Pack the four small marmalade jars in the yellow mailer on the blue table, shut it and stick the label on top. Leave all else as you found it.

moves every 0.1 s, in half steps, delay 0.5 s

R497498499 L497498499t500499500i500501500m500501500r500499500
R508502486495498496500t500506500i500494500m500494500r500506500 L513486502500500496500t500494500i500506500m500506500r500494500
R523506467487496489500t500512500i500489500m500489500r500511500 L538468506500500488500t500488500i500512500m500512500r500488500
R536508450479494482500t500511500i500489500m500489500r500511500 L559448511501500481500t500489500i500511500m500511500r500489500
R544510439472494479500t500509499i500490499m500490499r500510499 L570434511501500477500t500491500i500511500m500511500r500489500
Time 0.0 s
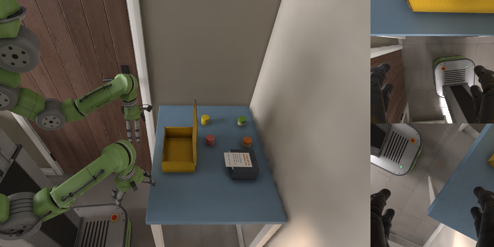C545 R456688349502600510582493557126t518426647i518574647m482574647r482426647e390650309 L447688429506600493498493400126t518574647i518426647m482426647r482574647e373642403

R548506434470492478500t500506500i500489500m500489500r500511500 L575424511502500474500t500494500i500511500m500511500r500489500
R550500433470490478500t500505500i500489500m500489500r500511500 L572418510502500474500t500495500i500511500m500511500r500489500
R548494434468490479500t500505500i500488500m500488500r500512500 L568416508502502474500t500495500i500511500m500511500r500489500
R546490434467488477500t500507500i500490500m500490500r500510500e500500500 L564414504502502474500t500493500i500510500m500510500r500490500e541490516
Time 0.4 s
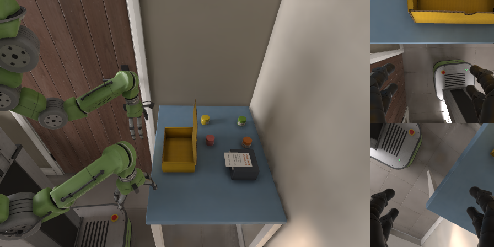C545 R460689344507600503580492559114t518435647i518565647m482565647r482435647e390650309 L452684430512599493497494400113t518564647i518436647m482436647r482564647e375641404

R545486436468488479500t500508500i500496500m500496500r500504500 L559410499502502474500t500492500i500504500m500504500r500496500e539488513
R542480440468488479500t500508500i500497500m500497500r500503500 L555408497502500474500t500492500i500504500m500504500r500496500e536482512
R544474444467488482500t500498500i500497500m500497500r500503500 L553406493500502475500t500499500i500506500m500506500r500494500e536478512
R542472444465486483500t500506500i500482498m500482498r500518498 L549402489500502475500t500489499i500524496m500524496r500476496e538478511
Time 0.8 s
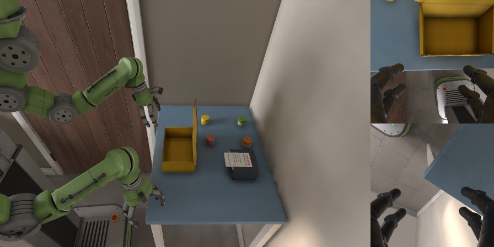C545 R471690330522596483575494566092t518444647i518552647m482552647r482448647e390650309 L469667432530595494496495400091t518556647i518449647m482449647r482551647e384638408

R542468447465486483500t500501500i500499500m500499500r500501500 L544402485500502475500t500498500i500500499m500500499r500500499e534476508
R539466451466486484500t500505500 L539402480501502477500t500497500i500499500m500499500r500501500e533476507
R540460457466486484500 L537398480501502477500t500502500i500488501m500488501r500512501e535474506
R538458461466486484500 L532398480500502475500e534472504
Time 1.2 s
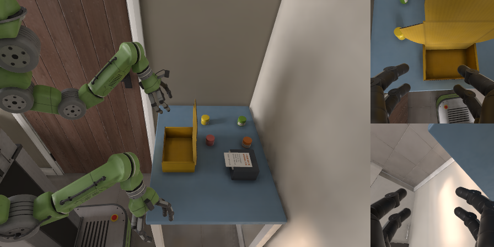C545 R482687315538585464568500573076t518453647i518545647m482545647r482455647e389651308 L483647432547588495494497400074t518547647i518456647m482456647r482544647e393635411

R537456464467484486500 L528396480500502475500e532472505
R536454466465484487500 L525396479498502476500e534470504
R536452471465484487500 L521394479498502476500e533470507
R535450476465484487500 L516394480500502475500
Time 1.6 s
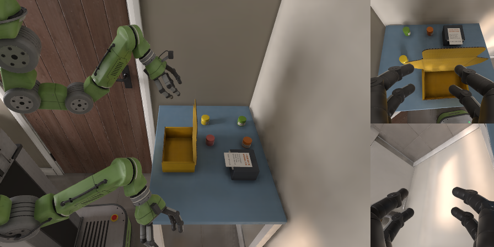C545 R492679304551569449561512578070t518456647i518541647m482541647r482459647e389652308 L494625429562578494492499400064t518543647i518463646m482463646r482537646e401629414

R533450482465484487500 L513396479500502475500
R532448484466484489500 L509398479498502476500
R532448487465484490500 L504412482497502479500
R532448491465484490500 L501436486498500485500
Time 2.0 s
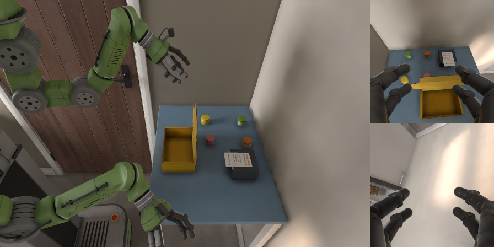C545 R501669296563549441554527580070t518457647i518543647m482543647r482457647e390653308 L501602425575566493491499400070t518543647i518457646m482457646r482543646e408623415

R531448499466484492500 L500460491500500491500
R530446501466484492500 L498482497
R530448504467482491500 L497496499499500498500
R527448508467482491500
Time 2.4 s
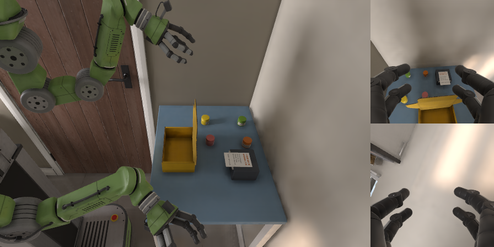C545 R509658292574528439547543577070t518457647i518543647m482543647r482457647e390653308 L504580420585552491489500401070t518543647i518457646m482457646r482543646e414615416

R526448511466484492500
R527450515467482493500
R526450518467482493500
R524450519466482492500
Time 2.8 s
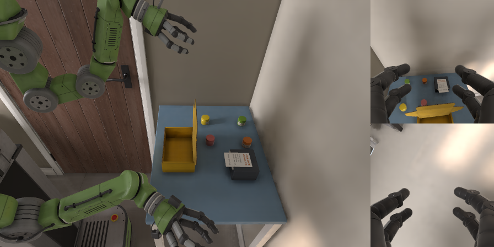C545 R517646292582508444541560569070t518457647i518543647m482543647r482457647e392654308 L505573419588547491489500401070t518543647i518457646m482457646r482543646e416611416

R522452522466482492500
R521452525467482493500
R519452526467482493500
R519454526467482493500
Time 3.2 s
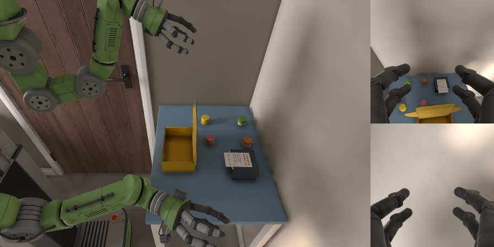C545 R524634295589491455536574557070t518457647i518543647m482543647r482457647e393654308 L505573419588547490489500401070t518543647i518457646m482457646r482543646e416612416

R516454530467482493500
R514456529467482493500
R512456530467482493500
R511456528467482493500
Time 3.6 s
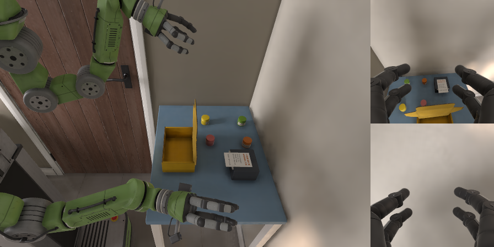C545 R529623301593476471534585540070t518457647i518543647m482543647r482457647e396653308 L505573419588547490489500401070t518543647i518457646m482457646r482543646e416612416

R509458529467482493500
R507460528467482493500
R504460528467482493500
R503460526467482493500
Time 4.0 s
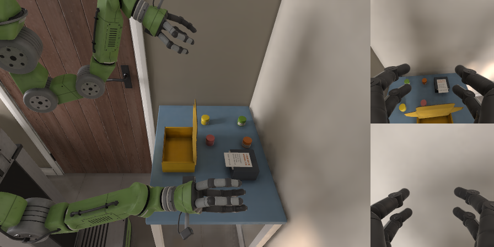C545 R533614308594467491534591522070t518457647i518543647m482543647r482457647e399652307 L505573419588547490489500401070t518543647i518457646m482457646r482543646e416612416

R500460525466482496500
R496462523466482496500
R495464519466484496500
R492464518465484494500
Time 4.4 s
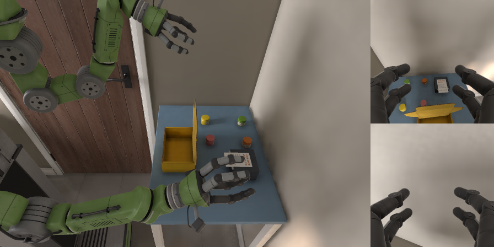C545 R536605315592463512537593503070t518457647i518543647m482543647r482457647e403649306 L505573419588547490489500401070t518543647i518457646m482457646r482543646e416612416

R491468517466484496500
R490470515464486497500
R487470510464488497500
R483472507464488497500
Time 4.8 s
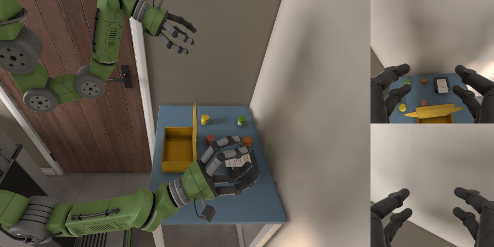C545 R536598321588465531541590487070t518457647i518543647m482543647r482457647e407644305 L505573419588547490489500401070t518543647i518457646m482457646r482543646e416612416

R482474505463488500500
R481476503463490500500
R480478497463490500500
R479480496462492501500
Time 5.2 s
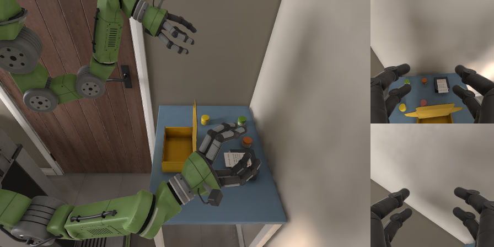C545 R534590326582474551547581465070t518457647i518543647m482543647r482457647e413640303 L505573419588547490489500401070t518543647i518457646m482457646r482543646e416612416

R478480494462494501500
R476480490462494501500
R474480487462496501500
R476480486463498502500
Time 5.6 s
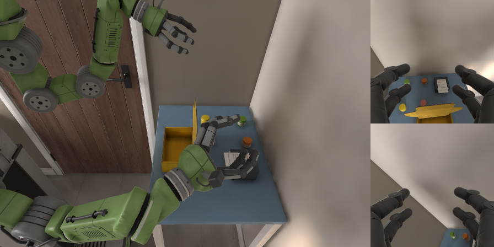C545 R531585327578489562551569448070t518457647i518543647m482543647r482457647e417634300 L505573419588547490489500401070t518543647i518457646m482457646r482543646e416612416

R475482484461500503500
R473480481460500502500
R472478479462500501500
R472476479462502501500
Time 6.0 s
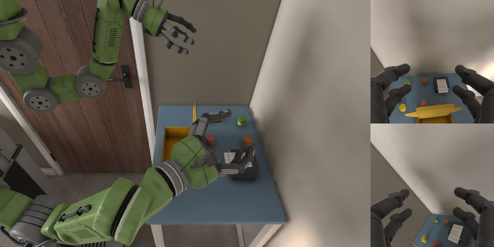C545 R526582325575508566553552433070t518457647i518543647m482543647r482457647e422628297 L505573419588547490489500401070t518543647i518457646m482457646r482543646e416612416

R472476479462504501500
R472476479464504502500
R476478481470504500500
R481482486477504499500
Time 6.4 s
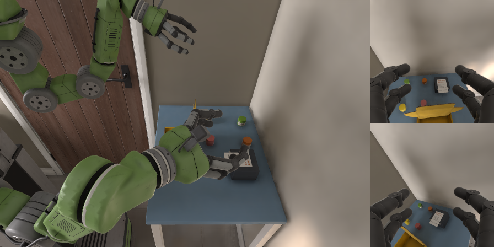C545 R521579321575528561553530421070t518457647i518543647m482543647r482457647e425620295 L505573419588547490489500401070t518543647i518457646m482457646r482543646e416612416

R486488492486502499500
R492494498494500501500
hold
R498498501
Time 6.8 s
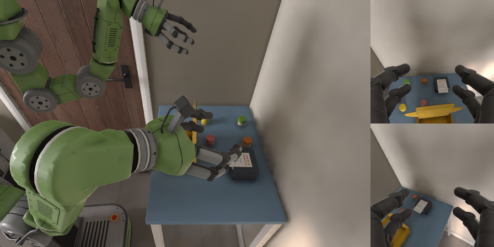C545 R516575316576543549551508414070t518457647i518543647m482543647r482457647e426612295 L505573419588547490489500401070t518543647i518457646m482457646r482543646e416612416

hold
hold
hold
R494498501 L496498500
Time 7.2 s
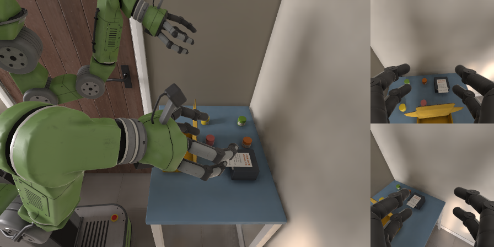C545 R514573314577547544550500413070t518457647i518543647m482543647r482457647e427609296 L505573419588547490489500401070t518543647i518457646m482457646r482543646e416612416

hold
R496498500 L496498500
hold
hold
B500501500
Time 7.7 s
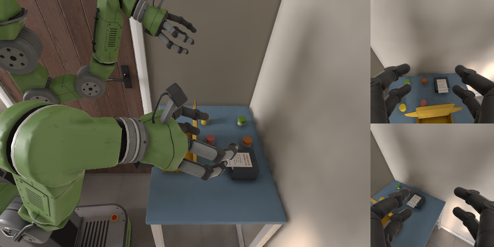C545 R514573314576547544550500413070t518457647i518543647m482543647r482457647e427609296 L505573419588547490489500401070t518543647i518457646m482457646r482543646e416612416

B502507499
B504518496
B506529494
B509539492
B511548491
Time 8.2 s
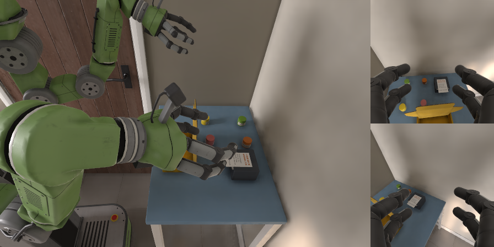C545 R513573314576547544550500413070t518457647i518543647m482543647r482457647e427609296 L505573419588547491489500401070t518543647i518457646m482457646r482543646e416612416

B512554490
B513556489
B513556489
B512554490
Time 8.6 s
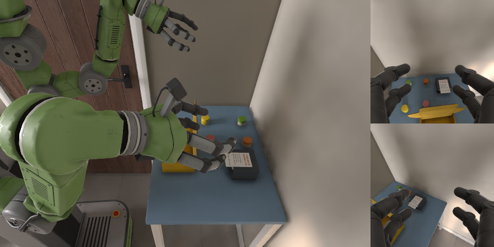C545 R514573319577547543549501413070t518457647i518543647m482543647r482457647e427609302 L506572424588547490488501401070t518543647i518457646m482457646r482543646e418612422

B511549491
B510541492
B508532493
B505522496
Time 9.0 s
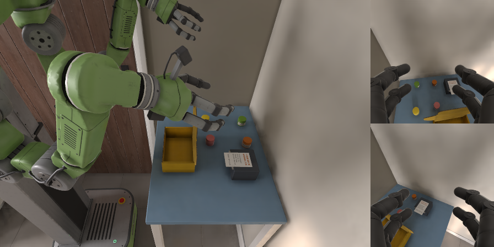C545 R517572341578547540546500411070t518457647i518543647m482543647r482457647e429609323 L513573446587547486485500401070t518543647i518457646m482457646r482543646e423612444

B502511498
hold
hold
hold
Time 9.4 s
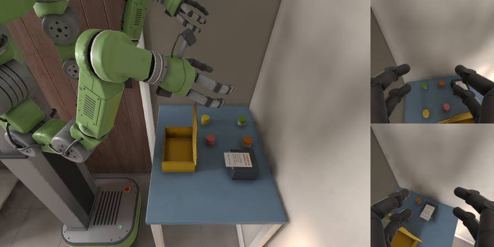C545 R519572358579547538543500410070t518457647i518543647m482543647r482457647e431609343 L518573463587547484482500402070t518543647i518457646m482457646r482543646e429612463

hold
hold
hold
hold
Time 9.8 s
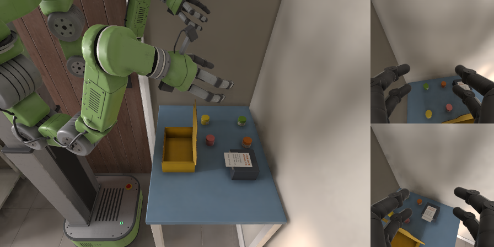C545 R520573360580547538543500410070t518457647i518543647m482543647r482457647e432609348 L519573465587547484481500402070t518543647i518457646m482457646r482543646e431612469

hold
hold
hold
R497502499 L497502499
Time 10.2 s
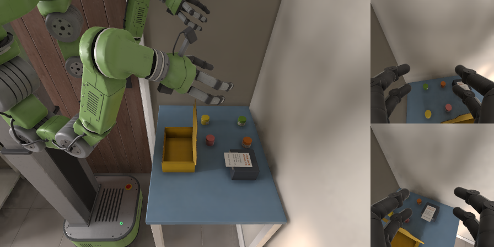C545 R520573360580547538543500410070t518457647i518543647m482543647r482457647e432609348 L519573465587547484481500402070t518543647i518457646m482457646r482543646e431612469

R498510501e503512501 L498512501e502512499
R499520503e503522501 L499522503e503522501
R498530501e503532501 L498530501e503530501
R497538502e500538500 L498536501e500538500
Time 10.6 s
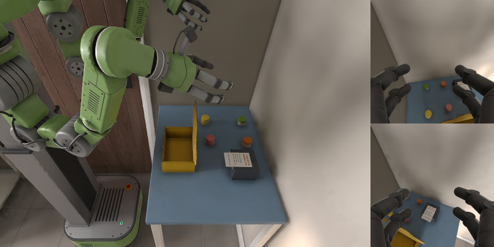C545 R520573360580547538543500410070t518457647i518543647m482543647r482457647e432609349 L519573465587547484481500402070t518543647i518457646m482457646r482543646e431612469

R496546500e498546501 L496546500e497546499
R497548499e498548501 L496550500e497550499
R497546499e500546500 L497546499e500548500
R497544499e500546500 L497544499e502546499
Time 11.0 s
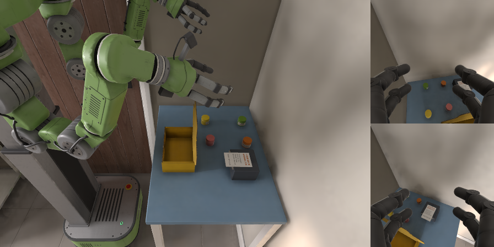C545 R520576360580547538543500410070t518457647i518543647m482543647r482457647e432612348 L519576465587547484481500402070t518543647i518457646m482457646r482543646e430614469

R498542501e502544499 L498542501e503544501
R498542501e503542501 L498542501e503542501
R497542502e502544499 L498542501e502542499
R496542500e502544499 L497542499e500544500
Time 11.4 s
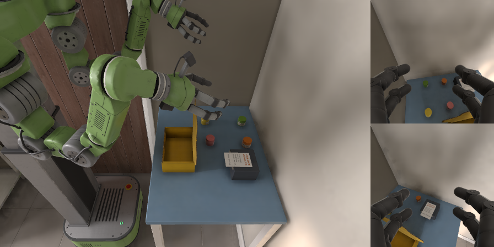C545 R520587360580547538543500410070t518457647i518543647m482543647r482457647e431621349 L519587465587547484482500402070t518543647i518457646m482457646r482543646e430624469

R497542499e502544499 L496542500e502544499
R497542499e502542499 L496542500e502544499
R498542501e500542500 L498542501e502544499
R498542501e500542500 L498542501e500542500
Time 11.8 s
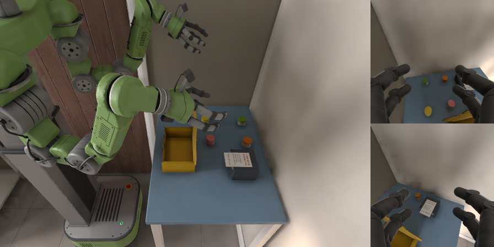C545 R520597360580547538543500410070t518457647i518543647m482543647r482457647e431631349 L519596465587547484481500402070t518543647i518457646m482457646r482543646e430634469

R497538502e502540499 L497538499e502540499
R496538500e502540499 L497538499e503540501
R497536499e502540499 L497538499e503540501
R497540499e502540499 L498540501e500542500
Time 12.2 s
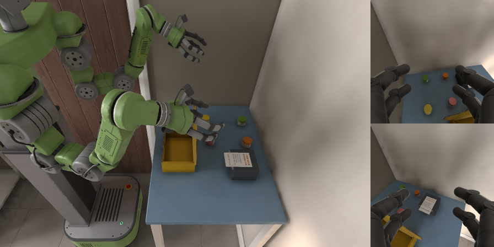C545 R520606360580547538543500410070t518457647i518543647m482543647r482457647e431641349 L519606465587547484481500402070t518543647i518457646m482457646r482543646e430644469

R498538501e502540499 L498538501e500540500
R498538501e503538501 L497538502e502538499
R497536499e502538499 L496538500e502538499
R497538499e500540500 L497538499e502540499
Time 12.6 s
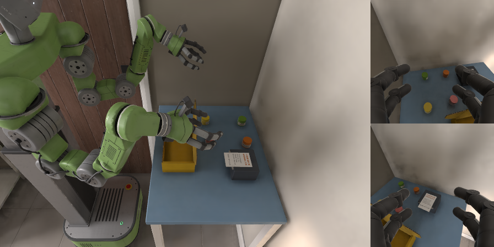C545 R520615360580547538543500410070t518457647i518543647m482543647r482457647e431650349 L519615465587547484481500402070t518543647i518457646m482457646r482543646e430653469

R498536501e502538499 L497536499e503538501
R498530501e504534500 L498530501e504532500
R496522500e506526499 L498520501e507524501
R496512500e504516500 L498510501e505514502
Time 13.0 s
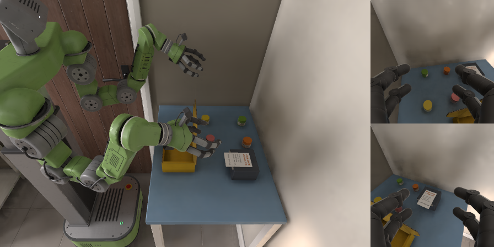C545 R520624360580547538543500410070t518457647i518543647m482543647r482457647e431659349 L519624465587547484481500402070t518543647i518457646m482457646r482543646e430662469

Re503506498
R498498501
hold
hold
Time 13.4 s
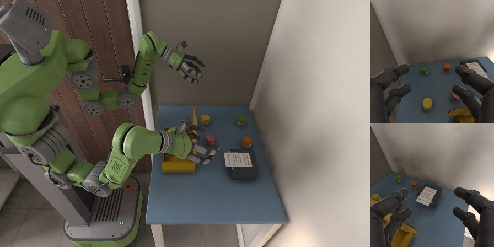C545 R520631360580547538543500410070t518457647i518543647m482543647r482457647e432667349 L519631465587547484481500402070t518543647i518457646m482457646r482543646e430670469

L521524500500500504500
L543546499501498506500
L560562501502498508500
L569572501501498511500
